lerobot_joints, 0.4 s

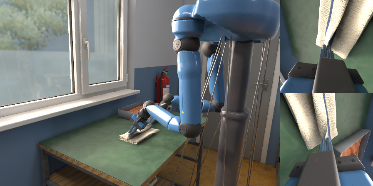R joints -26 -18 119 -15 -70 -62, 422 -109 69, 56 0 -83, 83 0 56, 3. L joints -24 -15 115 -14 -69 -64, 440 109 60, 56 0 -83, -83 0 -56, 4. Torso joints 725. Base. Camera -235 1066 546, 53 -82 -20, -84 -55 2
{"right_j1.pos": -26.2, "right_j2.pos": -17.9, "right_j3.pos": 118.6, "right_j4.pos": -15.2, "right_j5.pos": -70.4, "right_j6.pos": -62.5, "right_grip.pos": 3, "left_j1.pos": -24.2, "left_j2.pos": -15.5, "left_j3.pos": 114.9, "left_j4.pos": -14.0, "left_j5.pos": -68.5, "left_j6.pos": -64.3, "left_grip.pos": 5, "t1.pos": 725.1, "forward.pos": 0.0, "left.pos": 0.0, "turn_left.pos": 0.0}

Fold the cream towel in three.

{"right_j1.pos": -29.0, "right_j2.pos": -21.8, "right_j3.pos": 115.3, "right_j4.pos": -19.7, "right_j5.pos": -61.1, "right_j6.pos": -56.4, "right_grip.pos": 0, "left_j1.pos": -26.7, "left_j2.pos": -19.0, "left_j3.pos": 112.8, "left_j4.pos": -18.2, "left_j5.pos": -60.3, "left_j6.pos": -58.9, "left_grip.pos": 0, "t1.pos": 725.1, "forward.pos": 0.0, "left.pos": 0.1, "turn_left.pos": 0.0}
